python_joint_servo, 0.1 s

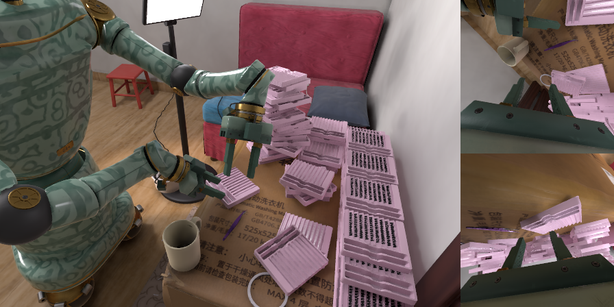R joints 87 14 -100 94 27 -62 94, 623 68 56, 65 41 -63, -53 85 0, 50. L joints 84 5 -35 63 98 -111 20, 703 9 190, 3 -56 -83, 79 52 -33, 49. Torso joints 73. Camera 843 -445 606, -27 75 -61, 94 34 0
right.servo_j([1.514, 0.252, -1.744, 1.642, 0.468, -1.089, 1.632])
right.gripper.move(0.050)
left.servo_j([1.460, 0.082, -0.609, 1.095, 1.716, -1.934, 0.354])
left.gripper.move(0.049)
torso.move(0.073)

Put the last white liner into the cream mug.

finish()
